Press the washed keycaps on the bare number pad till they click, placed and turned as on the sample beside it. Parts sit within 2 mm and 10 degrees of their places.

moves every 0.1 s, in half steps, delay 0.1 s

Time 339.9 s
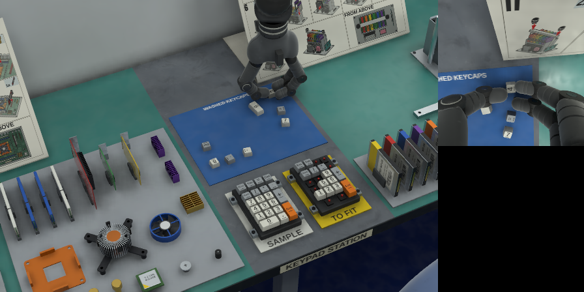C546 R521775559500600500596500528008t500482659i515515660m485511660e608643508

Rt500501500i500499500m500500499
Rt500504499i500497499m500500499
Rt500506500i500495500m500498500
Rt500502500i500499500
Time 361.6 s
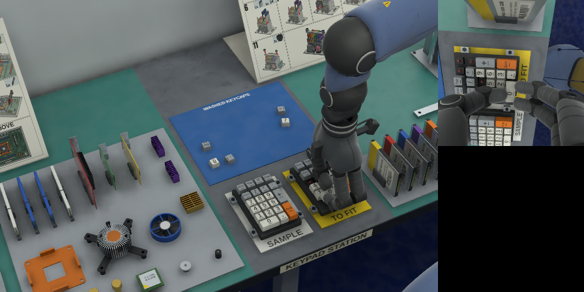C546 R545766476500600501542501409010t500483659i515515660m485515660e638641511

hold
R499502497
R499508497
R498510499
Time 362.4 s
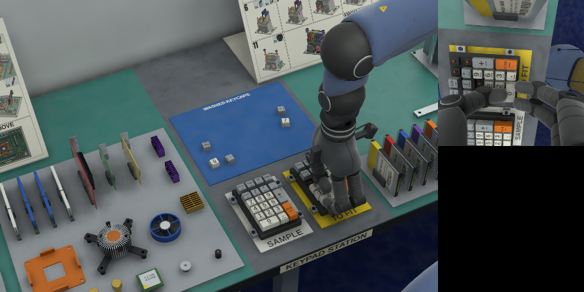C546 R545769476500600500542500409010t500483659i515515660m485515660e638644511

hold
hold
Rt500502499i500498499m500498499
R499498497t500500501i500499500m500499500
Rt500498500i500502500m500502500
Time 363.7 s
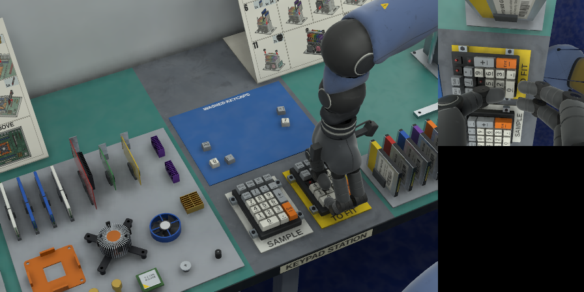C546 R544767476500600500542500409019t500479659i515520661m485520661e638642511

R505498485493500496500i500500499
R511498472487500494500
R508502479491500496500
R502506492
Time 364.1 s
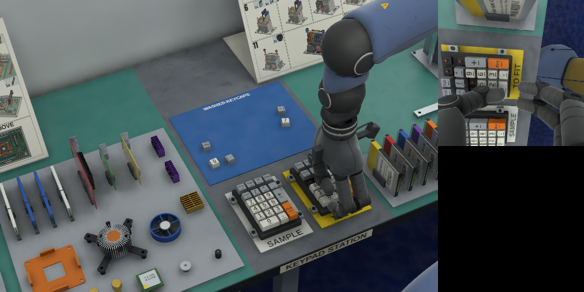C546 R546767473503600495542494409019t500479659i515520660m485520661e638643511

R499510497
R499510497
R499506497
hold
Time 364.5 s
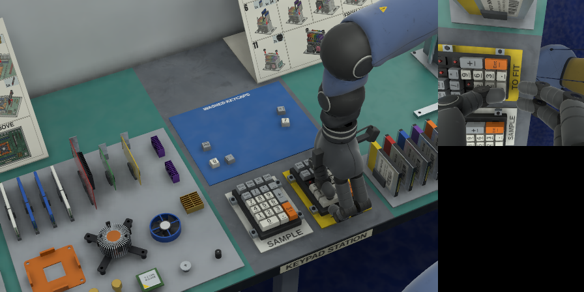C546 R546769472503600494542494409018t500479658i515520660m485520661e638645512

hold
R500494496502500501500
R497484496504500502500
R489476504505498503500e496476494
R478476514506498501500e480456490
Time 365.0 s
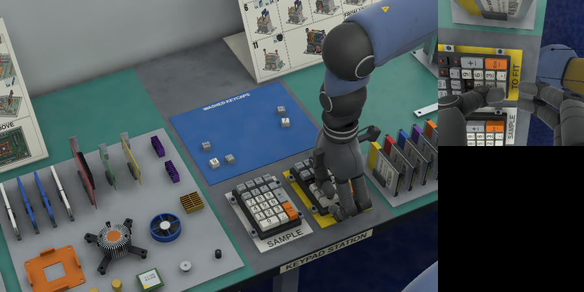C546 R546767473502600496542496409019t500479659i515520660m485520661e638642511

R456484530506494501500e466446488
R439492543505492503500e458466490
R428496556504490502500
R423498565502488501500
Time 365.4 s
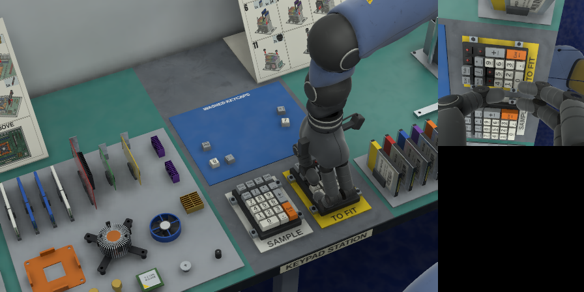C546 R535764480501600500546500411019t500479659i515520660m485520661e628634509

R417500569500486500500
R413502569502486501500e433508496
R410510569502488501500e428510493
R410518569502488501500
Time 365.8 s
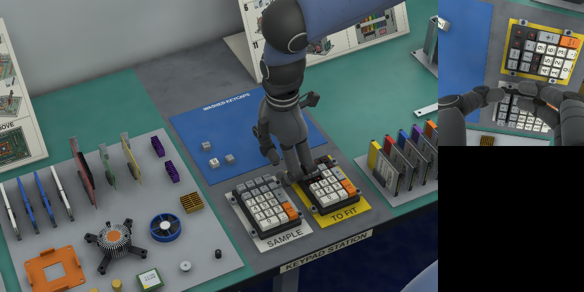C546 R519765494501600500554499416019t500479659i515520660m485520661e617636508

R423524562502488501500
R439520552503490504500
R456516536503494504500
R472512520504496502500
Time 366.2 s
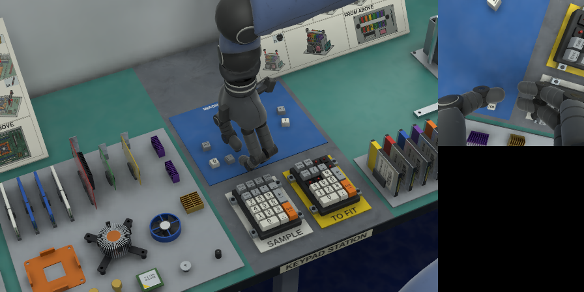C546 R501770509501600499562499421019t500479659i515520660m485520661e599641506

R486504506
hold
R501498498
hold
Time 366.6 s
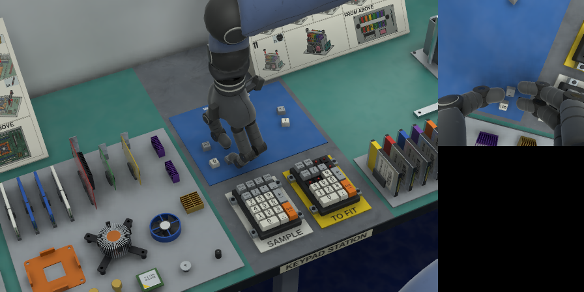C546 R498771511500600500563500422019t500479659i515520660m485520661e598642505

hold
hold
R497504496
R497510496
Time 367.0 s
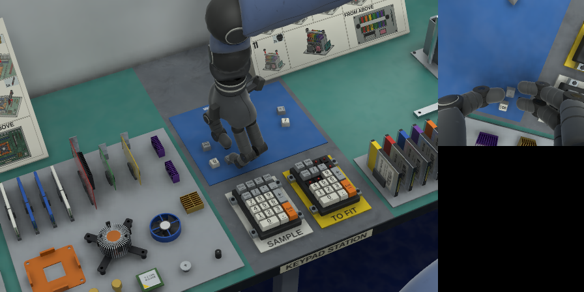C546 R498772511500600501563500422019t500479659i515520660m485520661e598642505

R499514497500502500500
R500514496
R500510496
hold
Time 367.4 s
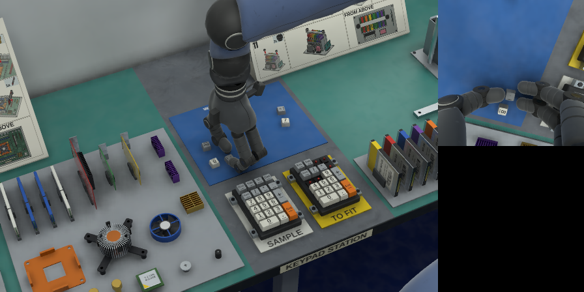C546 R498775511500600500562500422019t500479659i515520660m485520661e597644506

hold
hold
Rt500505500i500495500m500494499
hold
hold
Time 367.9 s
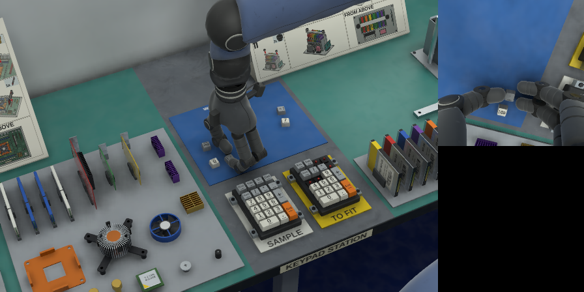C546 R498775511500600500562500422012t500482659i515517660m485516660e597644506

Rt500503500i500495500m500495500
Rt500498500i500495500m500499500
Rm500500499
Ri500495500m500500499
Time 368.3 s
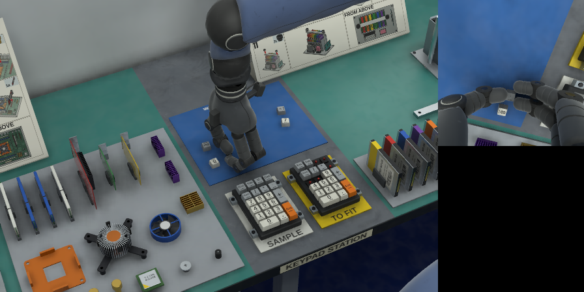C546 R498775511500600500562500422009t500482659i515512660m485515660e597644506

Ri500495500m500501500
Rt500502499i500500499m500499500
Rt500505498i500500499m500497499
Rt500506500i500498500m500495500
Rt500501500i500500501m500499500
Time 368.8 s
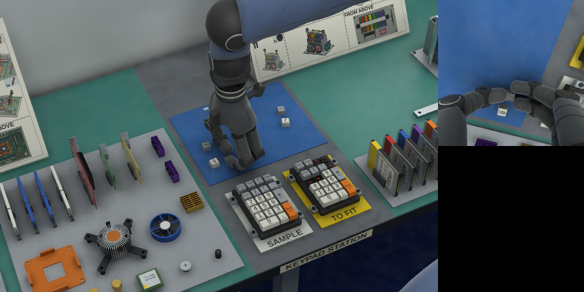C546 R498775511500600500562500422007t500482658i515509659m485515660e597644506

R499494497t500502499i500499500m500498499
R497490496t500503497i500499499m500497497
R497480496
R495472496t500504498i500498499m500495498
